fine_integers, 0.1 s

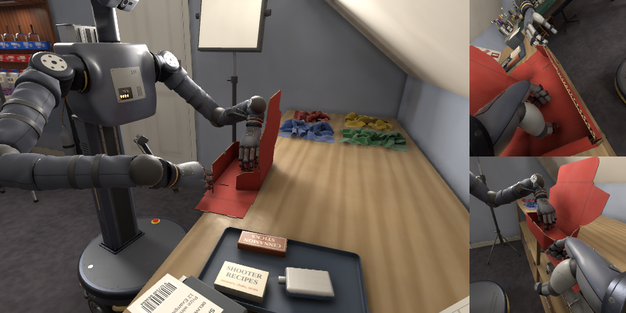R 469 -112 802, -40 45 -80, 51 83 21, 68, tips 15 5 125, 21 88 126, 4 89 126, -12 88 122, -28 90 109. L 517 149 778, 2 0 -100, -26 97 0, 47, tips 15 -16 124, 22 -77 125, 4 -78 125, -13 -78 122, -28 -80 109. Base. Camera 935 -635 1177, -47 79 -39, 86 51 0
46910,-11216,80182,-6142,-24940,-4879,6820,1487,508,12450,2071,8772,12557,411,8884,12570,-1220,8792,12155,-2788,9023,10889,51727,14918,77754,-4110,30980,20,4674,1498,-1567,12396,2183,-7679,12546,445,-7803,12501,-1252,-7765,12196,-2755,-7985,10931,0,0,0

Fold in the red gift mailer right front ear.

50889,-9468,80072,-6108,-24969,-4781,6815,1489,514,12451,2074,8789,12557,439,8865,12568,-1237,8903,12147,-2785,9032,10920,51395,15219,76244,-3956,31174,585,4663,1510,-1574,12398,2394,-7601,12622,366,-7815,12559,-1249,-7781,12199,-2760,-7999,10930,6,-1,0
